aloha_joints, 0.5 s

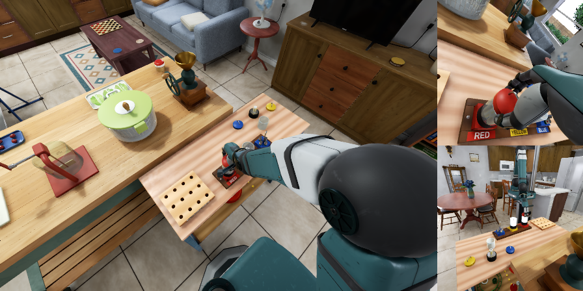R joints -67 27 125 -11 6, 245 473 136, -5 6 -100, 48 88 3, 48, tips 15 16 124, 25 78 126, 7 80 125. Torso joints 726. Base. Head 50 57. Camera -15 227 805, 35 42 -84, 77 -64 0
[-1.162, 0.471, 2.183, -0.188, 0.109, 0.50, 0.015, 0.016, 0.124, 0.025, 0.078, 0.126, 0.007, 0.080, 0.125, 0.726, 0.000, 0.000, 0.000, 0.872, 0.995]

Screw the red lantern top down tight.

[-1.126, 0.529, 2.362, -0.644, 0.891, 0.51, 0.015, 0.014, 0.125, 0.024, 0.080, 0.126, 0.007, 0.081, 0.125, 0.726, 0.000, 0.000, 0.000, 0.871, 0.995]
